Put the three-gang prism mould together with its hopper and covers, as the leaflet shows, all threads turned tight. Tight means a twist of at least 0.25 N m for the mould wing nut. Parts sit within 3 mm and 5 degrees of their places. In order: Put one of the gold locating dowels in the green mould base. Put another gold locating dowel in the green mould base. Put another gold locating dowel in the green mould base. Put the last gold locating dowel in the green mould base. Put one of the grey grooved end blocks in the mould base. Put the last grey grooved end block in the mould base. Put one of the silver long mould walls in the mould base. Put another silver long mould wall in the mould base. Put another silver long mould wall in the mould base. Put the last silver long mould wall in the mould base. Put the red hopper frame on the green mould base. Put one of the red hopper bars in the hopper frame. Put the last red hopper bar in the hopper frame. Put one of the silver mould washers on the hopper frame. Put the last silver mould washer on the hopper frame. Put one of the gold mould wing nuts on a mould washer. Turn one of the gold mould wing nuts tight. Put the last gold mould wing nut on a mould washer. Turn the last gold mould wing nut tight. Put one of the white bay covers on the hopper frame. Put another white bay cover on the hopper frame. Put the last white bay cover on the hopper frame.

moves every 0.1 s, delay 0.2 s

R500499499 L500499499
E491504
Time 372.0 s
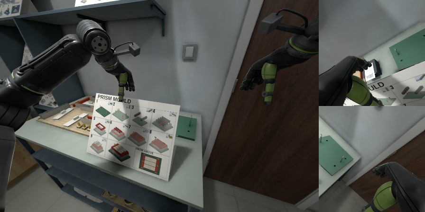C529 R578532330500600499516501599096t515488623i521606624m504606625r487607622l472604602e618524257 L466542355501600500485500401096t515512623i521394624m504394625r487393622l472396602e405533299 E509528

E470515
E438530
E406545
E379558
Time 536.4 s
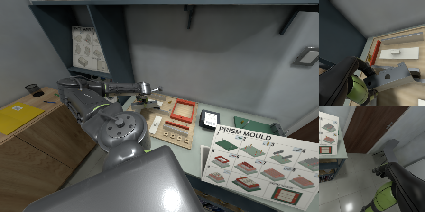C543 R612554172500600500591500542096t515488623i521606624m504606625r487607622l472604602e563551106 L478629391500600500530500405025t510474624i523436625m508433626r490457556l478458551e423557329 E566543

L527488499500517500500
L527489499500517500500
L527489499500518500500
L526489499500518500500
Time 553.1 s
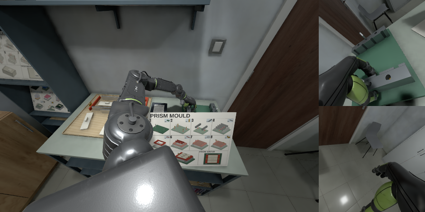C543 R611554173500600500591500542096t515488623i521606624m504606625r487607622l472604602e562551107 L558644391507600501401507492035t510479624i525431626m511428626r490457557l478458551e474563357 E566543

Lt503500500i499498500m497499500r500501506l500500504
L499497499t502498500m498501500l500500503
L499492499r500500504l500500502
L499486500
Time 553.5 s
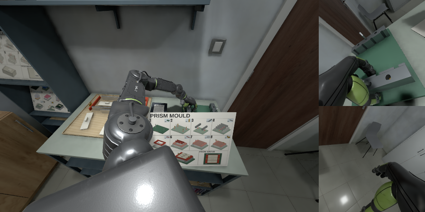C543 R611554173500600500591500542096t515488623i521606624m504606625r487607622l472604602e562551107 L558644391507600501401507492045t514483624i524424626m508423626r490460562l478460556e474563357 E566543

L499479500r500500502l500500501
L496471500500499500500l501500501
L489463502500498500500r500500501
L477464506500495501500
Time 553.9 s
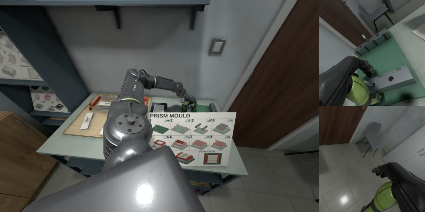C543 R611554173500600500591500542096t515488623i521606624m504606625r487607622l472604602e562551107 L557635391507600501401507491043t515483624i524425626m507424626r490460566l478460559e470560357 E566543

L461478510500490501500l500501501
L450491513499488500500
L446498514499488500500
L446500514500487501500
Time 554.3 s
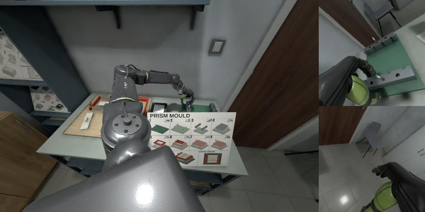C543 R611554173500600500591500542096t515488623i521606624m504606625r487607622l472604602e562551107 L542625396506600501403506479043t515483624i524425626m507424626r490460566l479461560e456555353 E566543

L447500514500487501500
L448500513500487501500e470495484
L447501513500487501500e472496483
L447500513500487500500e474498483
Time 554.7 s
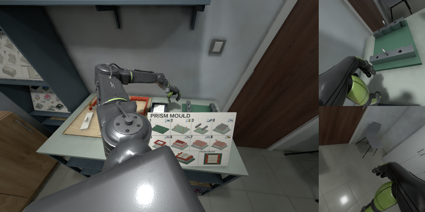C543 R611554173500600500591500542096t515488623i521606624m504606625r487607622l472604602e563551107 L522626401505600502408505462043t515483624i524425626m507424626r490460566l479461560e442552346 E566543

L446500512499487501500e477497483
L446500510499487501500e479496483
L446500508500487501500e480494482
L446500506500487501500
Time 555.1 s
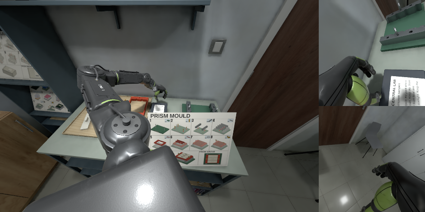C543 R611555173500600500591500542096t515488623i521606624m504606625r487607622l472604602e563551107 L495627407504600502419504442043t515483624i524425626m507424626r490460566l479461560e431551339 E566543

L446500505500488501500
L446500504500488501500
L446500502499487501500
L446500501499487500500
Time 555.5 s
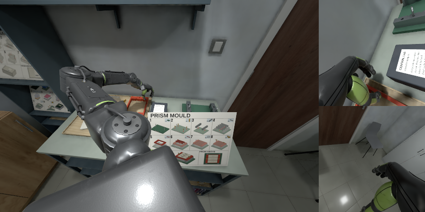C543 R612554173500600500591500542096t515488623i521606624m504606625r487607622l472604602e563551107 L474627410502600503430504429043t515483624i524425626m507424626r490460566l479461560e423549330 E566543

L446500499500487500500
L446500497500487501500
L446500496500487501500
L446500495499487501500
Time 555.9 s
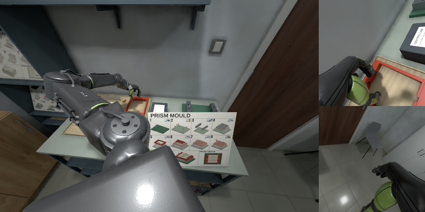C543 R612554173500600500591500542096t515488623i521606624m504606625r487607622l472604602e563551107 L446627409502600502447503415043t515483624i524425626m507424626r490460566l479461560e417550322 E566543

L447499493499487501500
L447500492500487501500
L447500493500487501500
L447500493499488500500e496505492
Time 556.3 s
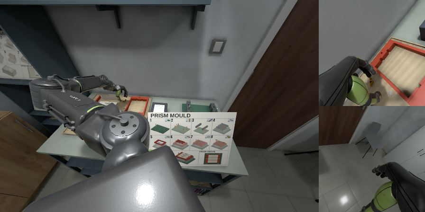C543 R612554173500600500591500542096t515488623i521606624m504606625r487607622l472604602e563551107 L425628407501600501463501407043t515483624i524425626m507424626r490460566l479461560e413552315 E566543

L447500492499488500500
L449502493500488501500
L452507493500488501500
L463512494499491501500
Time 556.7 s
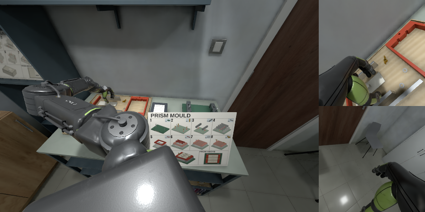C543 R612554173500600500591500542096t515488623i521606624m504606625r487607622l472604602e563551108 L401629404501600500481501402043t515483624i524425626m507424626r490460566l479461560e412556312 E566543

L481517497500495501500
L494515500500498501500
L500507500
hold
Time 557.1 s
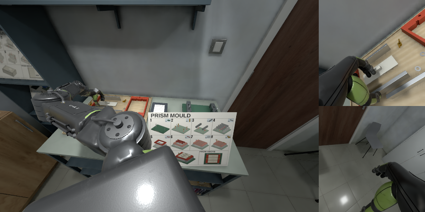C543 R612554173500600500591500542096t515488623i521606624m504606625r487607622l472604602e564551108 L388635402501600500492500400043t515483624i524425626m507424626r490460566l479461560e413563314 E566543

hold
hold
hold
hold
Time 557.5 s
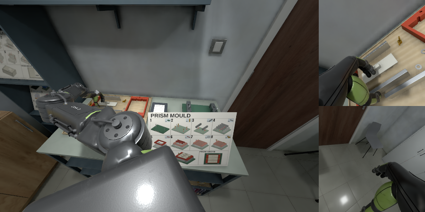C543 R612554173500600500591500542096t515488623i521606624m504606625r487607622l472604602e563551108 L388636402500600500493500400043t515483624i524425626m507424626r490460566l479461560e413563314 E566543

L502499502
L503500502
hold
hold
hold
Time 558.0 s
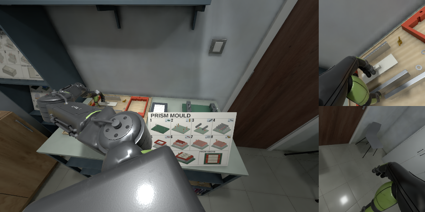C543 R612554173500600500591500542096t515488623i521606624m504606625r487607622l472604602e563551107 L388637402500600500493500400043t515483624i524425626m507424626r490460566l479461560e414564315 E566543

hold
Le500508497
Le500514495
Le501516495
Le502517496
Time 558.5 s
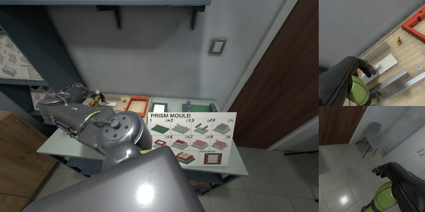C543 R612554173500600500591500542096t515488623i521606624m504606625r487607622l472604602e563551107 L388637402500600500493500400043t515483624i524425626m507424626r490460566l479461560e414567313 E566543

Le503518497
Le504518498
L501499500e505517499
Le506516500
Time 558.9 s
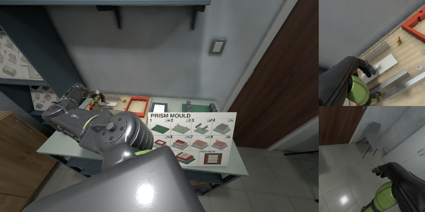C543 R612554173500600500591500542096t515488623i521606624m504606625r487607622l472604602e563551108 L388637402500600500492500400043t515483624i524425626m507424626r490460566l479461560e415574312 E566543

hold
hold
hold
hold
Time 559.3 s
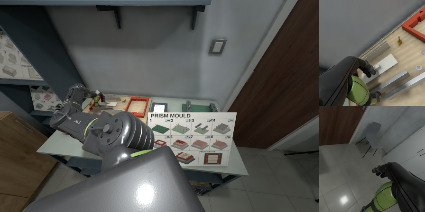C543 R612554173500600500591500542096t515488623i521606624m504606625r487607622l472604602e563551107 L388637402500600500492500400043t515483624i524425626m507424626r490460566l479461560e416579312 E566543

L501500499t500491500i500510500m499510500
L502502498t500488500i500513500m499513500
L502503497500499499500t500489501i500512500m500513500
L502503497t500492500m500506499
L501502497501500499500t500496500m500503500
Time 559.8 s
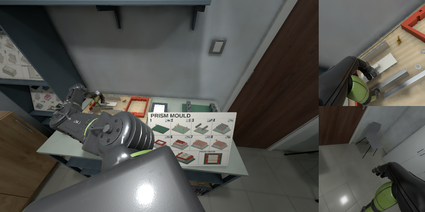C543 R612554173500600500591500542096t515488623i521606624m504606625r487607622l472604602e563551107 L388638401501600500493500400019t515471625i524438626m506438626r490460566l479461560e416579311 E566543

L501502497i500502499m500502499
L501502498t501494498i499504499m500504499r500500498l500500498
L502502498500499500500t500499500i499500500m501500500r501500500l501500500
L502504499i500499500m500499500r500500501
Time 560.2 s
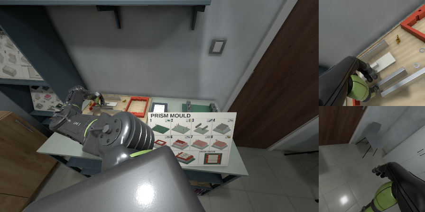C543 R612554173500600500591500542096t515488623i521606624m504606625r487607622l472604602e563551108 L388640401501600501493501400012t515467624i524441625m506440625r490460566l478461559e416581310 E566543

L501507500500500500500m500498501r500500501l500500501
L501508500
L501507500
L501505501
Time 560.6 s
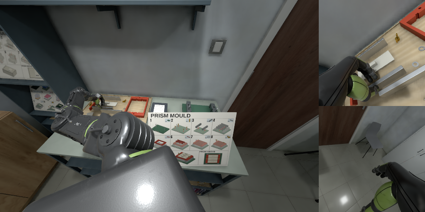C543 R612554173500600500591500542096t515488623i521606624m504606625r487607622l472604602e563551108 L388643400502600501494501400013t515467624i524440625m506439626r490460566l478461560e417582311 E566543

L501503501
L501502501
hold
hold
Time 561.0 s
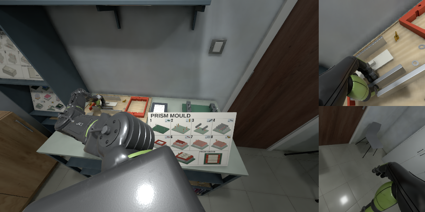C543 R612554173500600500591500542096t515488623i521606624m504606625r487607622l472604602e563551108 L388645401502600501494501400013t515467624i524440625m506439626r490460566l478461560e418583312 E566543

hold
Lt500499500i500504501m500506500
hold
Li500505500m500506500
Li500507499m500506499
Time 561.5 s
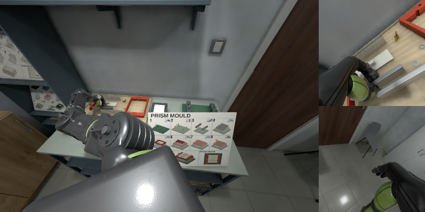C543 R612554173500600500591500542096t515488623i521606624m504606625r487607622l472604602e563551108 L388645401502600501494501400009t515467624i524442626m507443626r490460566l478461560e418583312 E566543

Lt501495499i500503499m500503499
Lt502486496i499505498m499505497r500500497l501499498
Lt502479492i498507496m499507495
Lt502478492i498509496m499508495r500500497l501500497
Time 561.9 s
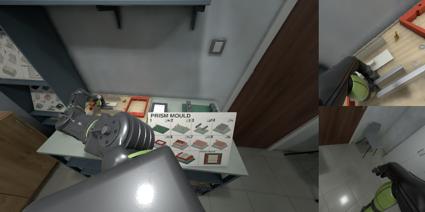C543 R612554173500600500591500542096t515488623i521606624m504606625r487607622l472604602e563551107 L388645401502600501494501400006t515467625i524446626m507446626r490460566l479461559e418583312 E566543

L501495500i498510496m499510495r500500497l500500497
L501489500r500500497
L502482500r500500497l500500498
L502476499i497510496r500500497l501499498
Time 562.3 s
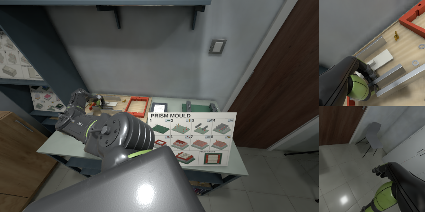C543 R612554173500600500591500542096t515488623i521606624m504606625r487607622l472604602e563551107 L388644401502600501494501400005t515465624i524445625m506445626r490460562l479460556e418582311 E566543

L510469502
L524466507r500499497l500499498
L538470512
L547478514
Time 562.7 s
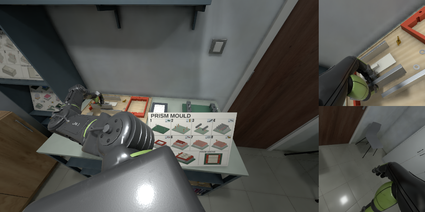C543 R612554173500600500591500542096t515488623i521606624m504606625r487607622l472604602e564551107 L393633402502600501494501400005t515465624i524445625m506445626r490460558l479459553e415578308 E566543

L551482516500501500500r499499499l500499498
L552483516
L552482515
L552482515r500498499
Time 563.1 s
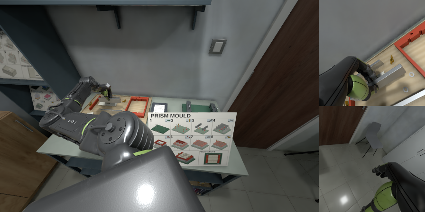C543 R612554173500600500591500542096t515488623i521606624m504606625r487607622l472604602e563551107 L411626408501600501493501400005t515465624i524445625m506445626r490459557l478459551e414574310 E566543

L552482515
L552483515500501500500
L552484515
L553484514
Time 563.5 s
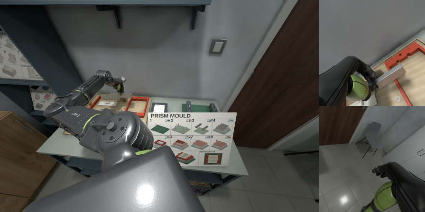C543 R612554173500600500591500542096t515488623i521606624m504606625r487607622l472604602e563551107 L434619415502600500492500400005t515465624i524445625m506445626r490457556l478458551e417569318 E566543

L553485511e516495524
L554485510e518496524
L555486508501501500500e519492525
L555489506e520491524
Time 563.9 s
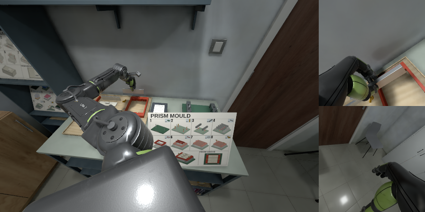C543 R612554173500600500591500542096t515488623i521606624m504606625r487607622l472604602e563551107 L456614421502600500492500400005t515465624i524445625m506445626r490457556l478458550e423566328 E566543

L555491503e523491525
L556491501e524492523
L555493499
L555494497500501500500
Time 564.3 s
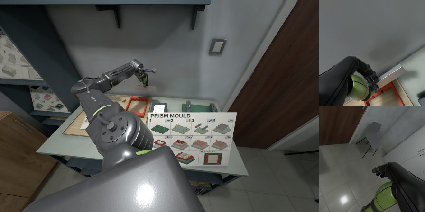C543 R612554173500600500591500542096t515488623i521606624m504606625r487607622l472604602e563551107 L481610423501600500491500400005t515465624i524445625m506445626r490457556l478458550e433562339 E566543

L555496494
L555498491
L555500489
L554501487500501500500
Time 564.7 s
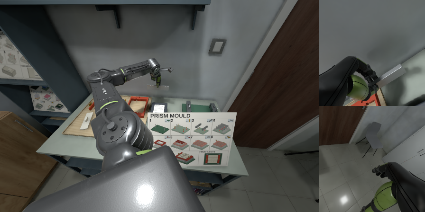C543 R612554173500600500591500542096t515488623i521606624m504606625r487607622l472604602e563551107 L508609422501600500490500400005t515465624i524445625m506445626r490457556l478458550e445557348 E566543

L552503485
L551504482
L551505481
L551505480501501500500e541491508
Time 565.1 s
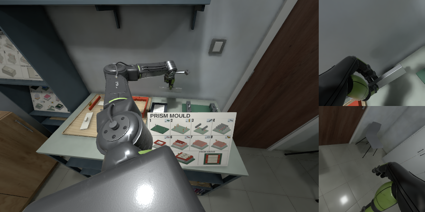C543 R611554173500600500591500542096t515488623i521606624m504606625r487607622l472604602e563551107 L528612417501600500489500401005t515465624i524445625m506445626r490457556l478458550e461553355 E566543

L550505480e544491507
L550504480e544494504
L550506479500501500500e546496501
L550506480
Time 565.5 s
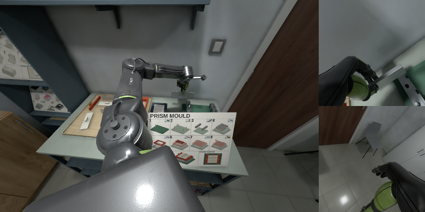C543 R611554173500600500591500542096t515488623i521606624m504606625r487607622l472604602e562551107 L554616408500600500489500401005t515465624i524445625m506445626r490457556l478458550e480550358 E566543

L548508481
L543512482
L532516486
L516518493
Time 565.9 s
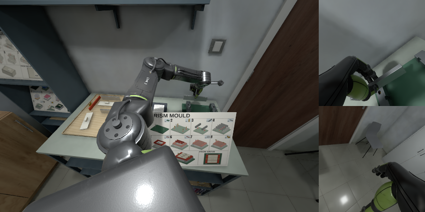C543 R611554173500600500591500542096t515488623i521606624m504606625r487607622l472604602e562551107 L572620401500600500488500401005t515465624i524445625m506445626r490457556l478458550e500550356 E566543

L504513498
L498504499
L498498499
hold
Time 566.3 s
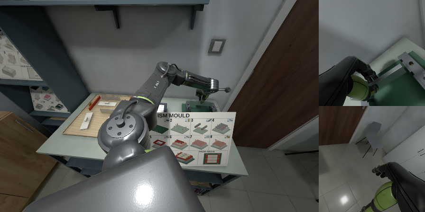C543 R611554173500600500591500542096t515488623i521606624m504606625r487607622l472604602e562551107 L579628398500600500488500401005t515465624i524445625m506445626r490457556l478458550e505554355 E566543

hold
L500497499
hold
L498497498
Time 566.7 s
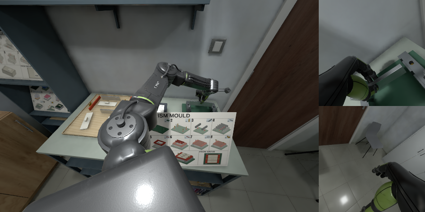C543 R611554173500600500591500542096t515488623i521606624m504606625r487607622l472604602e562551107 L579628398500600500488500401005t515465624i524445625m506445626r490457556l478458550e505554355 E566543

hold
hold
hold
hold
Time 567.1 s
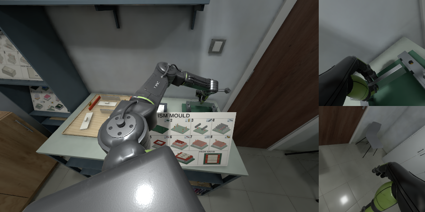C543 R611554173500600500591500542096t515488623i521606624m504606625r487607622l472604602e562551107 L579628398500600500488500401005t515465624i524445625m506445626r490457556l478458550e505554355 E566543

L503499499494500503500
L507502498489500505500
L508503497488500505500
L506503498489500505500
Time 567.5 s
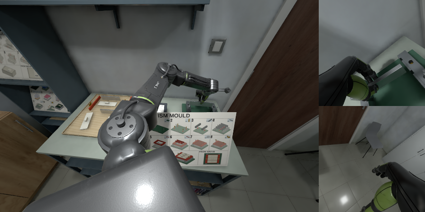C543 R611554173500600500591500542096t515488623i521606624m504606625r487607622l472604602e562551107 L581629397496600492488492401005t515465624i524445625m506445626r490457556l478458550e509555353 E566543

L504502498493500503500
L501501498498500501500
L498500500500498500500
L498500502500497499500
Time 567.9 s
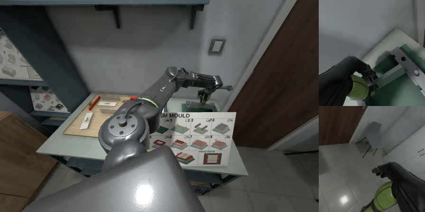C543 R611554173500600500591500542096t515488623i521606624m504606625r487607622l472604602e562551107 L582631396491598481489480403005t515465624i524445625m506445626r490457556l478458550e515557351 E566543

L499501501500498497500
L500502500500499496500
L500501501500501497500
L500500501501503498500
